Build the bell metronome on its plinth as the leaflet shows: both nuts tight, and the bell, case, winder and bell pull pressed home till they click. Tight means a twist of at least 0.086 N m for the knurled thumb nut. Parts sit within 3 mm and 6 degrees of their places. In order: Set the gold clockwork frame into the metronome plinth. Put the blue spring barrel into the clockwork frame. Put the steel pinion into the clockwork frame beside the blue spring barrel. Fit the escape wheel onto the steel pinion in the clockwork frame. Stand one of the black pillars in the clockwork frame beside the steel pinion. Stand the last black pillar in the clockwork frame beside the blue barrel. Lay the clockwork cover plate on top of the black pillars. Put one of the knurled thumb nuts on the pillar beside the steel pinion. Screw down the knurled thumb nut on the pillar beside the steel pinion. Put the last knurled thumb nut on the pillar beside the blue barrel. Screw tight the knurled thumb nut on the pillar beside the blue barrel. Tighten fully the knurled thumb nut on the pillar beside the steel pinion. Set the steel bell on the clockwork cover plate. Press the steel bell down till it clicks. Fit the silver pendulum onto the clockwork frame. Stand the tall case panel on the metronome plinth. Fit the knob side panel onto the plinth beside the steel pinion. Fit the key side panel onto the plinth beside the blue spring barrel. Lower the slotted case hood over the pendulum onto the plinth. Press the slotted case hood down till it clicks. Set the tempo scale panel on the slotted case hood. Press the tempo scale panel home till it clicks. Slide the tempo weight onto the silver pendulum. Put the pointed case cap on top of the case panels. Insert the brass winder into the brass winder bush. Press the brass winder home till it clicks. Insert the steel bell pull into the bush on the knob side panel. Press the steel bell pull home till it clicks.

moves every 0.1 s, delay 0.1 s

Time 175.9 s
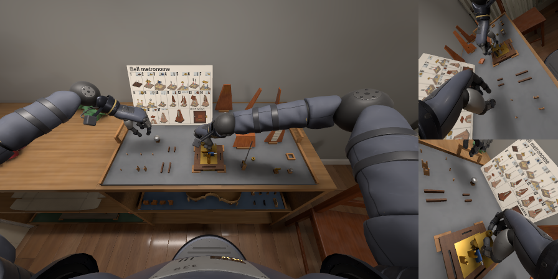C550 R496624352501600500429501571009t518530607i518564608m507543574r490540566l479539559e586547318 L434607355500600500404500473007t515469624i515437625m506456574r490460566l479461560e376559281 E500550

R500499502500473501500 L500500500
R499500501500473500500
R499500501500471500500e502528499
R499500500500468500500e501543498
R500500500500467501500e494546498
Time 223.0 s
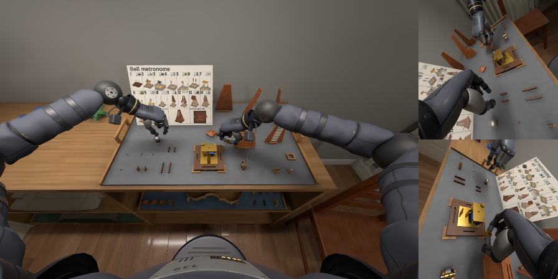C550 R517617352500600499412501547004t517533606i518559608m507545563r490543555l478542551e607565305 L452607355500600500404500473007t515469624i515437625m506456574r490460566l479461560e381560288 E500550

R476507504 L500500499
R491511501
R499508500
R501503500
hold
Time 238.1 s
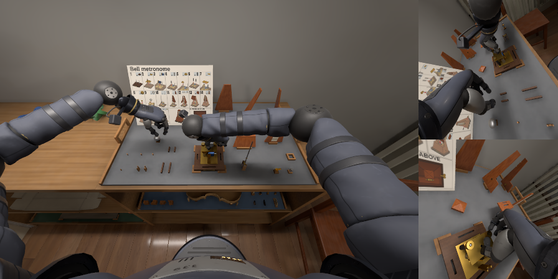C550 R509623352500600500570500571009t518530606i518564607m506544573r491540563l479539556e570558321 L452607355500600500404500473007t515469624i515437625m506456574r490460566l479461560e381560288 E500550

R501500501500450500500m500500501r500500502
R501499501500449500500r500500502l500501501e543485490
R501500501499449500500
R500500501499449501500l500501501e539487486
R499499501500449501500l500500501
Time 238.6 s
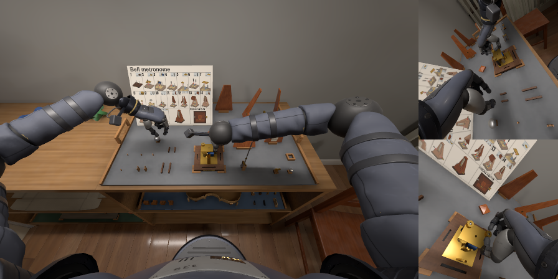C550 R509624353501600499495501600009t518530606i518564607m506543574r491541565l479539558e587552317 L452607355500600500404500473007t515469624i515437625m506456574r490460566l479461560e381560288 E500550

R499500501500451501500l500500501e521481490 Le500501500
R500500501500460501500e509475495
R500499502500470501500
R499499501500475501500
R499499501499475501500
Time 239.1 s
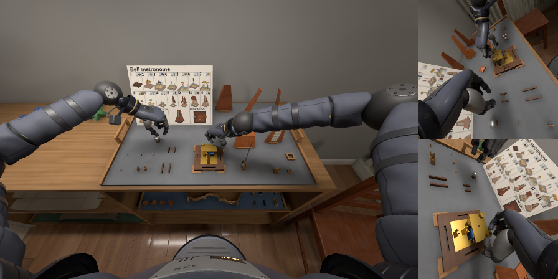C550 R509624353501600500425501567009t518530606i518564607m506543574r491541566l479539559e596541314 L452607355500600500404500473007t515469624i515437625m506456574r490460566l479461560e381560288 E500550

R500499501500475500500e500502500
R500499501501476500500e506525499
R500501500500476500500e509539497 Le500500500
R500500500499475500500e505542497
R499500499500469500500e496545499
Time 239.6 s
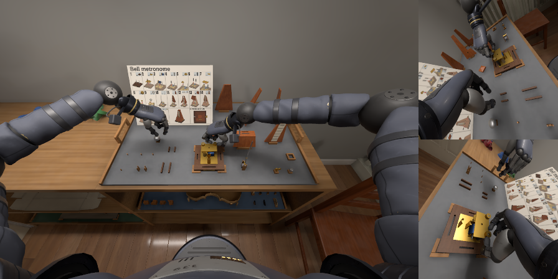C550 R508623353501600500404500528009t518530606i518564607m506543574r491541566l479539559e597547313 L452607355500600500404500473007t515469624i515437625m506456574r490460566l479461560e381560288 E500550

R499500500500461500500e484540503
R499501500500454500500
R499500499500451500500
R498500499500449500500t500505500i500496500
R498500499500448500500e447498515
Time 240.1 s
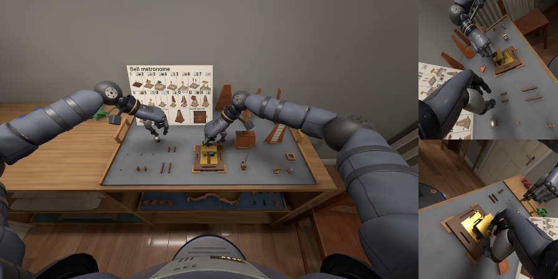C550 R508623353500600500410500457009t518530606i518564607m506543574r491541566l479539559e587564316 L452607355500600500404500473007t515469624i515437625m506456574r490460566l479461560e381560288 E500550

R499500498500452499500i500496500
R499499499500460499500t500500499i500500499
R499499499500478499500t500504498i500497498m500500498r499500498l500501498
R500500500501504499500t500508495i501494496m500500497r500500497l501500497
R501500501501527498500i501493497m500500497r500500497l501500497e528499496
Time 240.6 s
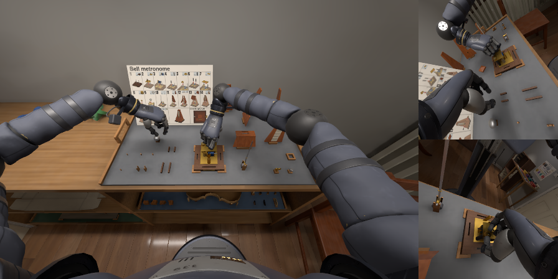C550 R508623352499600499461499408004t518533606i518560606m507543573r490541565l478539559e567564320 L452607355500600500404500473007t515469624i515437625m506456574r490460566l479461560e382560288 E500550

R501500501501542499500t500510495i501493497m500500497r500500497l501501497
R501500501501549499500t501510496m500500497r500500497l501500498e551500488
R501500501501551499500m500500497l500500498
R502500501501551500500m500500497r500500497l500500498e546494485
R502500501501551500500m500500497l500500498
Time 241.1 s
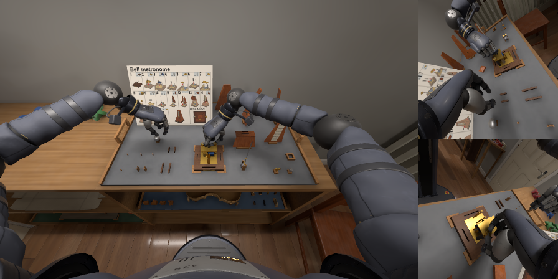C550 R508623353501600500407501464003t517534606i518559606m507544568r490540560l479539555e590563315 L452607355500600500404500473007t515469624i515437625m506456574r490460566l479461560e381561288 E500550

R501500500500547500500e529478490
R501501500500541501500m500500497r500501498l500501498
R501501500501535501500e513483495
R501501499501533500500e508494496
R501501499500534499500m500501499r499501499l500501499
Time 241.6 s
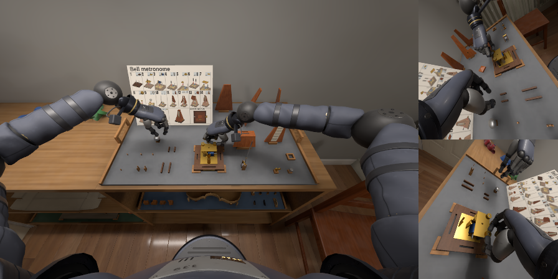C550 R508623353500600500406500533003t517534606i518559606m507544564r490541558l479541552e600555312 L452607355500600500404500473007t515469624i515437625m506456574r490460566l479461560e381560288 E500550

R501501499499534500500
R501501499500536500500
R501501499500542500500m500501499r500501499
R500501499500547499500
R500501499500550499500e470514513
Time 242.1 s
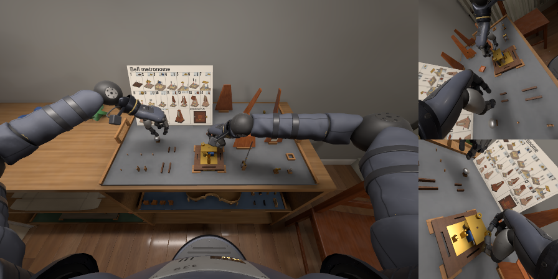C550 R509623353499600500454500589003t518534606i518560606m507545563r490542556l478542551e597561312 L452607355500600500404500473007t515469624i515437625m506456574r490460566l479461560e381560288 E500550

R500500499500551499500
R500500499500552499500
R500500499500552499500e455515511
R499501499499552499500e453509510
R499501499499550499500t501507497i501494498e455496510
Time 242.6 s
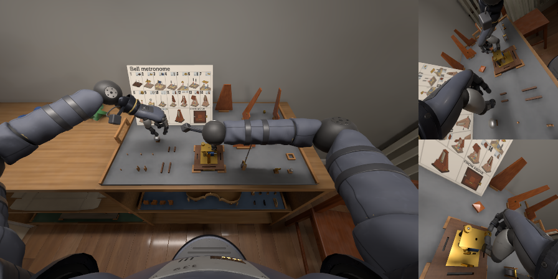C550 R509623352499600500536500593004t517534606i518559607m507545562r490543556l478542551e581567317 L452607355500600500404500473007t515469624i515437625m506456574r490460566l479461560e381560288 E500550

R499500499499542499500t500502499i500498499e462483510
R499500499499532499500t500499500i500501500e472481507
R500500499499518499500t500497500i500502500
Ri500503500
Re497497501
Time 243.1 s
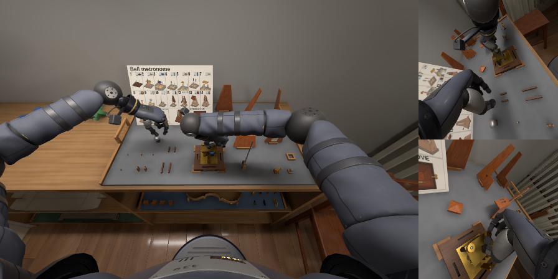C550 R509623352500600501586500552006t517533606i518561607m507545562r490543556l478542551e564562321 L452607355500600500404500473007t515469624i515437625m506456574r490460566l479461560e382560288 E500550

Rm500499502r500499501l500499501
R500500500500500500500t501499500m500499506r500497503l501498503
R500500500500497500500i500501501r500498506l501498505
R500500500500486500500i499501501m500500506e507483502
R501500501500474500500m500500506r500500503
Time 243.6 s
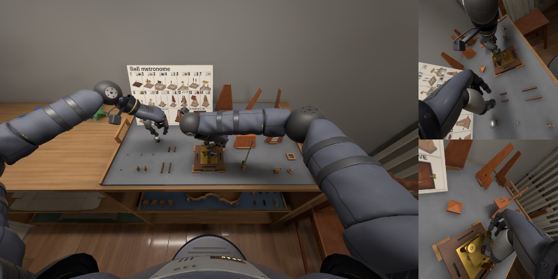C550 R509623352500600500585500552008t517530606i518563607m507544567r490540559l479540554e564561321 L452607355500600500404500473007t515469624i515437625m506456574r490460566l479461560e381560288 E500550

R502499501500461500500r500500502l500500502e527479499
R502500501499453500500m500499504r500500502
R501499501500450500500r500500502l500500502
R500500501500449501500r500500502l500500502
R500499501500449501500r500500502
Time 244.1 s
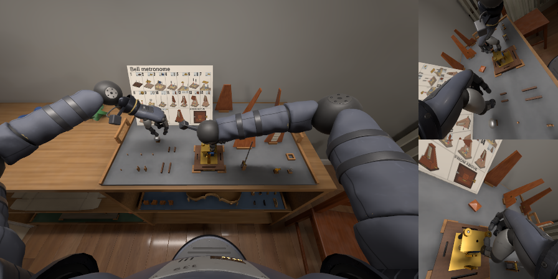C550 R509624352501600500530500595009t518530606i518564608m507543574r490540564l479539557e578552320 L452607355500600500404500473007t515469624i515437625m506456574r490460566l479461560e381560288 E500550

R500500501500449500500r500500502l500500502
R500499501500450500500e530486487 Le500500500
R500500501499452501500
R499499502499461501500
R499499502500470501500e502482498
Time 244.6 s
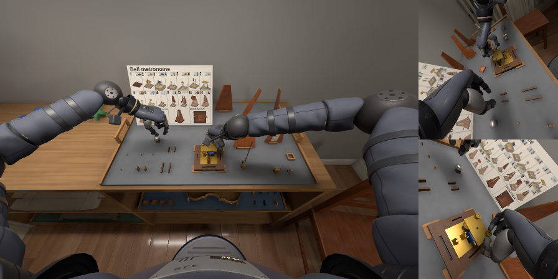C550 R509624352501600499442501581009t518530606i518564608m507543574r490540566l478539560e596545314 L452607355500600500404500473007t515469624i515437625m506456574r490460566l479461560e381560288 E500550

R499499501500474501500
R500499501500475501500
R500500501500475501500e501506500
R499500501500475500500e506526499
R499501500500475500500e507538498 Le500500500
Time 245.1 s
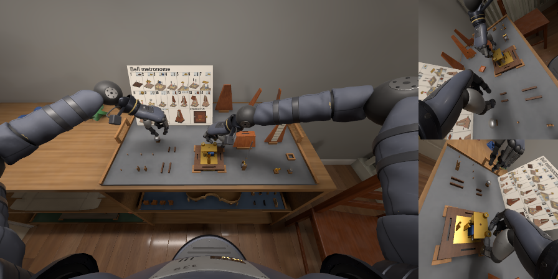C550 R509623353500600500410500543009t518530606i518564608m507543574r490540566l478539560e596540314 L452607355500600500404500473007t515469624i515437625m506456574r490460566l479461560e381560288 E500550

R500500500500475500500e503541498
R500500499500468500500e494543500
R500500499500459500500
R499501499500453500500
R498500500500450500500t500501500i500499500
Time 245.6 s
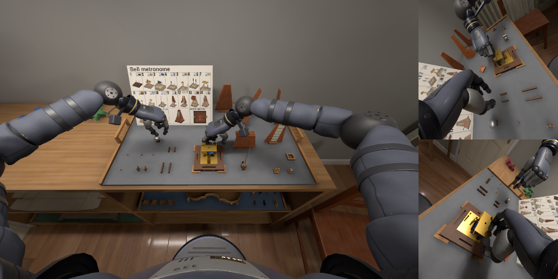C550 R508624353501600500401501488009t518530606i518564608m507543574r490540566l478539560e594560314 L452607355500600500404500473007t515469624i515437625m506456574r490460566l479461560e381560288 E500550

R498500499500449500500
R498500499500449500500t500504499i501497499m500501499r500500499l501500499e446498515
R499500499500454499500t500504500i501496500m500501500r499500500l501500500
R500499499501462499500t500502499i500498499r500500499l500500499
R500499499501483499500t500505498i500495498m500500498r500500498l500500498
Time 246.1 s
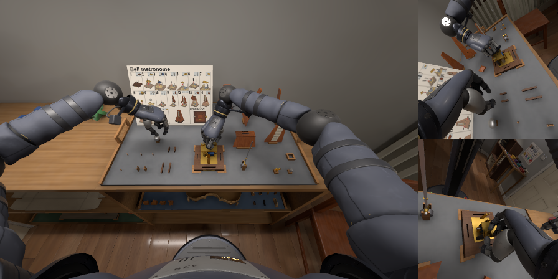C550 R508624352499600499454499411005t518532607i518561607m507544574r490540566l479539560e567563321 L452607355500600500404500473007t515469624i515437625m506456574r490460566l479461560e381560288 E500550

R500499500500509498500t500509495i501493496m500500497r500500497
R501500501500530498500r500500497l501501497e529500496
R501500501501543499500t501510496i502492497m500500497r500500497
R502500501501550500500t501510496m500500497r500500497l501501498e553499488
R502500501501552500500i501492497m500500497r500500497l500500498
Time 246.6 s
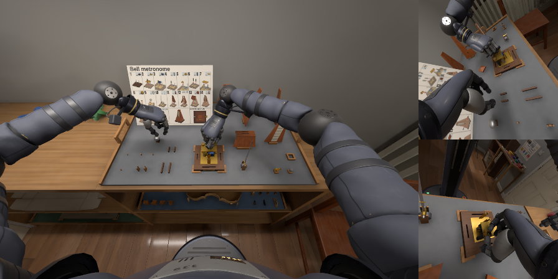C550 R508623353501600500431500428004t517533606i519560606m507544571r490540562l479540556e576563319 L452607355500600500404500473007t515469624i515437625m506456574r490460566l479461560e381560288 E500550

R502500501501551500500m500500497l500500498
R501501501501550500500t502510495m500500497r500501497l500500498e535480488
R501500500500544501500e524462493
R501500500501534501500m500500497r500501498l500501498e509455500
R500500500500528500500e497455502
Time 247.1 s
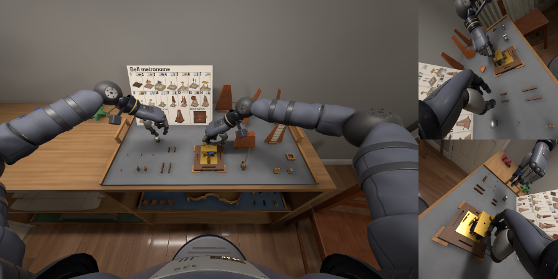C550 R508624353500600500400500510003t518534606i518560607m507544566r490541558l479540553e596554313 L452607355500600500404500473007t515469624i515437625m506456574r490460566l479461560e381560288 E500550

R501500500500525499500m500501498r500501498l500501498
R501500499500524500500e494476501
R501501499500524500500
R500501499500525500500m500500499r499502499
R500501499500525500500
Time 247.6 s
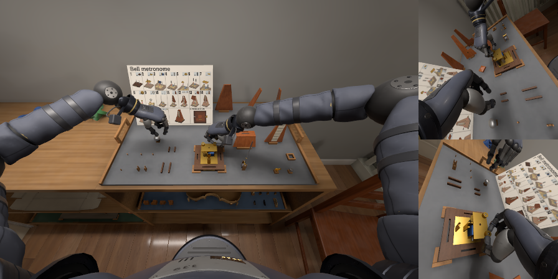C550 R509623353500600500416500554004t518534606i518560607m507545563r490542556l478541551e595538313 L452607355500600500404500473007t515469624i515437625m506456574r490460566l479461560e381560288 E500550

R500501499500528500500
R500501499499538499500
R500500499500547499500e483519509
R500500499500552500500
R500500499500552500500e463512514
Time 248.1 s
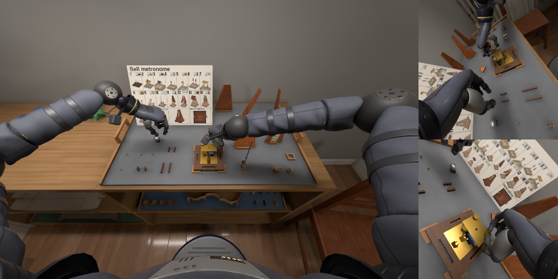C550 R509623353500600500472500596004t518534606i518560607m507545563r490543556l478542551e590548316 L452607355500600500404500473007t515469624i515437625m506456574r490460566l479461560e381560288 E500550

R500500499500552499500
R499500499500552499500
R499500499499552499500e458518508
R499500499499550499500t501506497i501495497
R499500499499542499500t500501499i500499499e467513503
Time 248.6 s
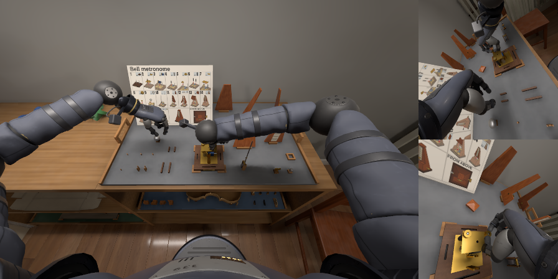C550 R509624352499600501554500584004t517534606i518559607m507545563r490543556l478542551e573554321 L452607355500600500404500473007t515469624i515437625m506456574r490460566l479461560e381560288 E500550

R499500499499531499500t500499500i500501500
R500500500499517499500t501497500i500502500
Rt501497501i500503500
hold
Rt500499500m500500501r500499501l500500501
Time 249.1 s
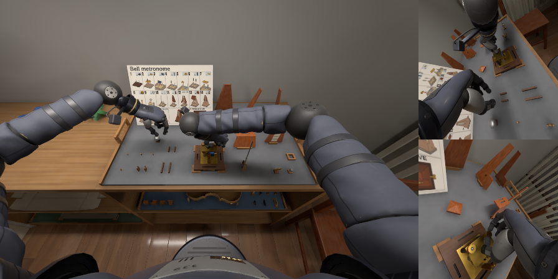C550 R509623352500600500586500551008t518531607i518562607m507545563r490543556l478542551e563558322 L452607355500600500404500473007t515469624i515437625m506456574r490460566l479461560e381560288 E500550

R500500499m500499506r500498504l500499504
Rm500498507r500499503l500499503
R500500499m500498508r500498506l501498505
Rm499500506r500500504l501500503
Rr500500504l500500503
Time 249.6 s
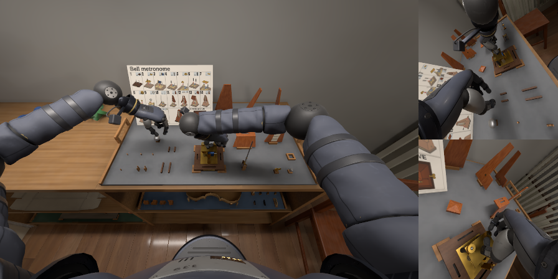C550 R509623352500600500586500551008t518530607i518563607m507543570r490541560l478540555e563558322 L452607355500600500404500473007t515469624i515437625m506456574r490460566l479461560e381560288 E500550

Rm500501502r500501503l500500502
Rr500500502
Rm500500501r500500502
R500500500500491500500r500499501l501500501
R500500500500478501500
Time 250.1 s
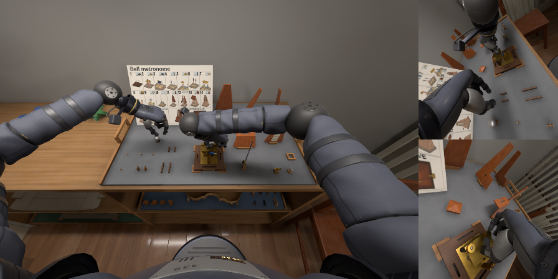C550 R509623352500600500585500552009t518530607i518564607m506543574r490541565l478540558e563558322 L452607355500600500404500473007t515469624i515437625m506456574r490460566l479461560e381560288 E500550

R501500500500465501500r500499501e525486499
R502499501500456500500l500499501
R502499501500451500500
R501500501500449500500e541486491
R500500501500449500500
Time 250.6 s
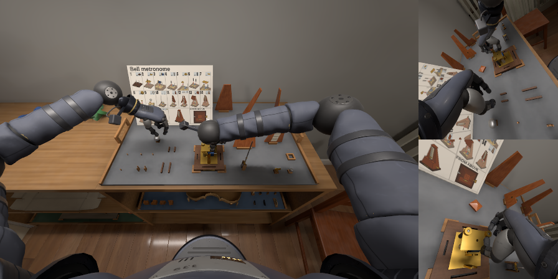C550 R509624352500600500519500598009t518530607i518564607m506543574r490540566l478539560e581551319 L452607355500600500404500473007t515469624i515437625m506456574r490460566l479461560e381560288 E500550

R499500501500449501500e538487488
R499499501500450501500
R500499501500451501500e523483489
R500500501499458501500
R499499502500468501500e500476498
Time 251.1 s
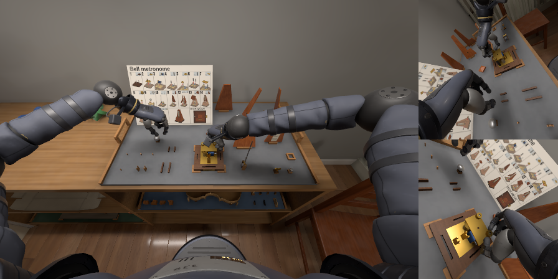C550 R509623352501600500441501581009t518530607i518564607m506543574r490540566l478539560e594544315 L452606355500600500404500473007t515469624i515437625m506456574r490460566l479461560e381560288 E500550

R499499502500476501500
R500499501500478501500
R500500500500478500500
R500499502500478500500e503509500
R499500501500478500500e512530498
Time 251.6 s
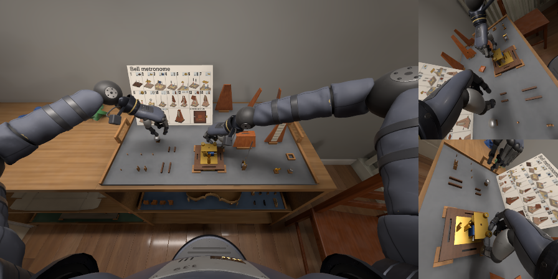C550 R509623353501600500411500546009t518530607i518564607m506543574r490540566l478539560e593534314 L452607355500600500404500473007t515469624i515437625m506456574r490460566l479461560e381560288 E500550

R500501499499478500500e513540497
R500500499500477500500e508540497 Le500500500
R499499500500473500500e501543498
R499500500500464500500e488544502
R499502499500456500500
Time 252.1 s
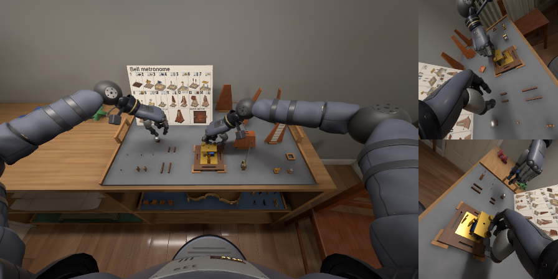C550 R508624353501600500400501495009t518530607i518564607m506543574r490540566l478539560e595558314 L452607355500600500404500473007t515469624i515437625m506456574r490460566l479461560e381561288 E500550

R499501499500451500500
R499500499500449500500t500505500i500496501
R499500499500448500500t500503499i500498500l501500499e449499515
R499499499500451499500t500501500i500499500l501500500
R498499499500459499500t500500499i500499499
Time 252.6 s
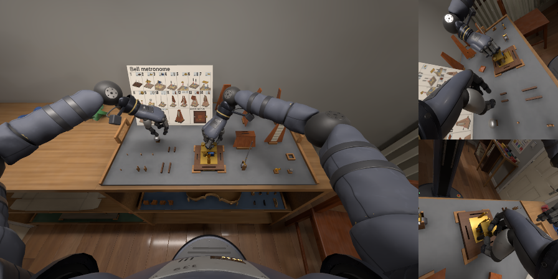C550 R508624352499600500436499423005t518532607i518561608m506543574r490540566l479539559e578563319 L452607355500600500404500473007t515469624i515437625m506456574r490460566l479461560e381560288 E500550

R499499499500473499500t500504498i501495498m500500498r500500498l500501499
R500500500501498499500t500509496i501491496m500500497r500500497l500500497
R501500501501522499500t500510495i501491496m500500497l501500497e522500498
R501500501501540499500t500511495i501493497m500500497r500500497l501501497
R502500501501548499500t501509496i501494498m500500497r500500497l501501497e550499490
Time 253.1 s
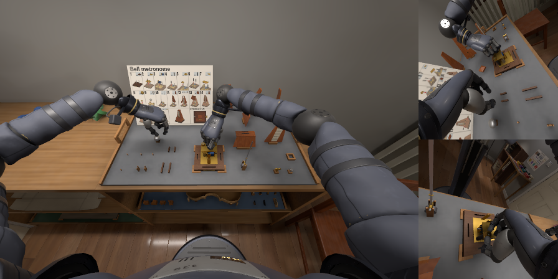C550 R507624352500600500436500423003t517532606i518558606m506543571r490540563l479539556e574563319 L452607355500600500404500473007t515469624i515437625m506456574r490460566l479461560e381560288 E500550

R502500501500551499500t501510496i501493497m500500497
R502500501500551499500t502510495i502492496m500500497r500500497l500500498
R502501500501549500500m500500497l500500498e541487485
R502500500501545500500t501509495i501493496m500500497r500501497l500500498e530474490
R501500499501538500500e516466496
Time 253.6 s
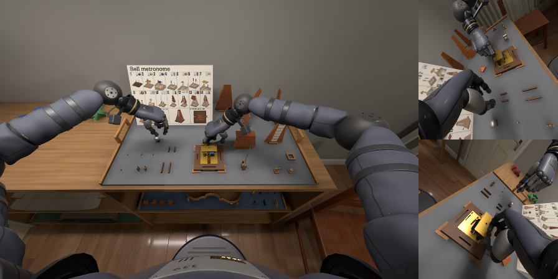C550 R508623353501600500400500494003t518533606i519559607m506543566r490540559l479540553e593560314 L452607355500600500404500473007t515469624i515437625m506456574r490460566l479461560e381560288 E500550

R501500499501531500500t501508496i501493497m500501498r500501498l500501498e506460500
R501500499501527500500e497459502
R501500499500525500500
R501501499500525500500m500501499r500501499l500501499
R501501498500525500500
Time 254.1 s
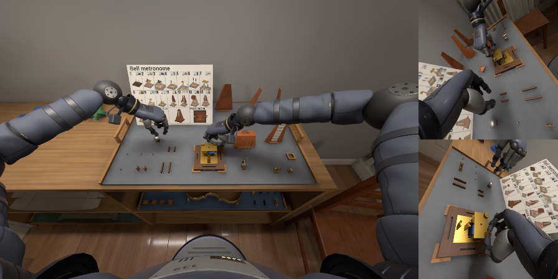C550 R509623353500600499412500547003t518533606i519559607m506544564r490541557l478541551e597542313 L452606355500600500404500473007t515469624i515437625m506456574r490460566l479461560e381560288 E500550

R501501498500526500500
R501501498500527500500r499502499
R501501498500535499500
R501501498500545499500e486518508
R500501498501550499500
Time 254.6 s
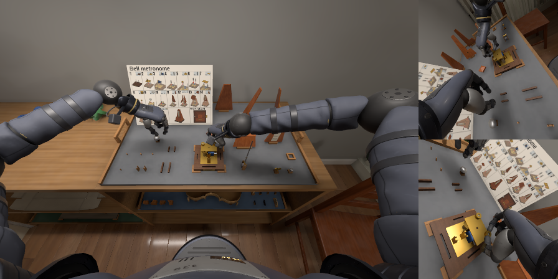C550 R509623353500600499459501591004t518533606i519559607m506545563r490543556l478542550e594547315 L452606355500600500404500473007t515469624i515437625m506456574r490460566l479461560e381560288 E500550

R500501498501551499500e465513514
R500500498501552500500
R499500498500552499500e457514512
R499500498500551499500
R499500498500550499500t501506497i500494497e459517506
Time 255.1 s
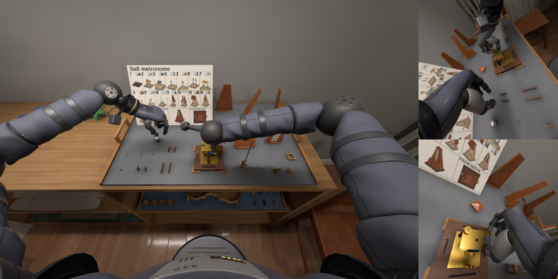C550 R509623352499600500541501591004t518533606i519559607m506545563r489543556l478542550e579553320 L452607355500600500404500473007t515469624i515437625m506456574r490460566l479461560e381560288 E500550

R499500498500544499500t500502499i500498499
R499500498500535499500t500499500i500501500e472506502
R499500499500520499500t500498500i501502500
Rt500496500i500503500
R500500499500501500500t500497500
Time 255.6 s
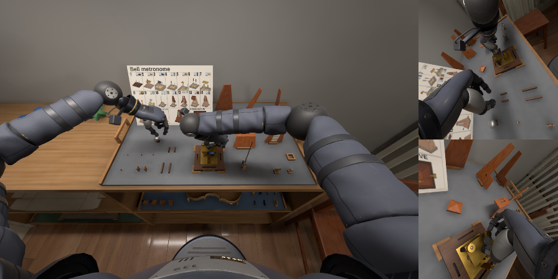C550 R509624352500600500586500551006t518532606i519561607m506545563r489543556l478542550e564559321 L452607355500600500404500473007t515469624i515437625m506456574r490460566l479461560e381560288 E500550

hold
R501500500500499500500
R501500501500489500500i500501500m500499504r500499502l500499501
R501500501500476500500i499501500m500499507r500498506l501498505e517489500
R501500501500463500500i499501501m500498508r500498504l500498504
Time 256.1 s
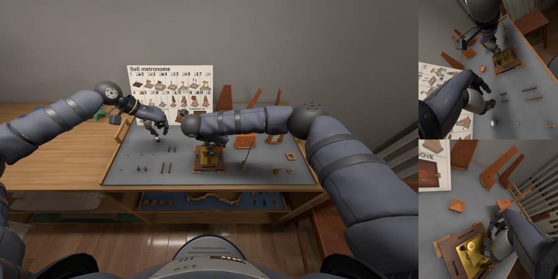C550 R509624352500600500580500560009t518529606i519563607m506544565r490543557l478541551e565559321 L452607355500600500404500473007t515469624i515437625m506456574r490460566l479461560e381560288 E500550

R501499501500454500500m500500506r501497504l501499506e533481497
R501499501500450500500m500500504r501498504
R501499501500449501500m500500503l501500504
R500500501500449501500m500500502r500500502e541486488
R500500501500449500500r500500502
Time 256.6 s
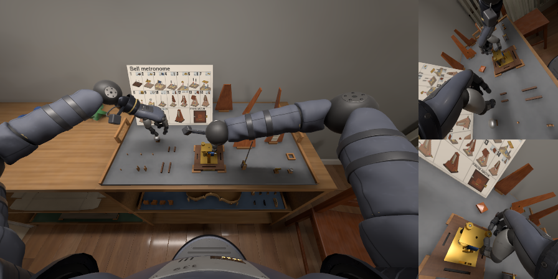C550 R509624352500600500506500600009t518529606i518564608m506543574r491539564l479540558e582550319 L452606355500600500404500473007t515469624i515437625m506456574r490460566l479461560e381560288 E500550

R500499501500450500500
R500500501499451501500r500501501e523485489
R499500501499460501500r499501501e511480494
R499499501500471501500l500499501e500475498
R499499500500476501500i500499499
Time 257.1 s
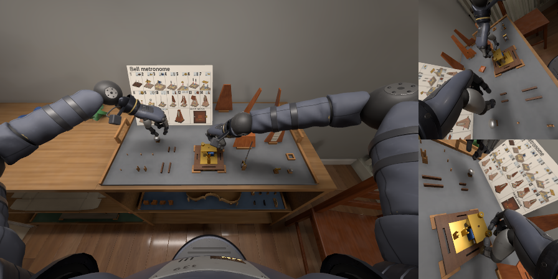C550 R509624352501600499430501572010t518529606i517565609m506544574r490540565l479540559e595542314 L452607355500600500404500473007t515469624i515437625m506456574r490460566l479461560e381561288 E500550

R499499499500478501500
R499499499500478501500
R499500499500478500500i501497498e504513500
R498500499500478500500i501496498e513535498
R499500499499478500500i500498499e513541497
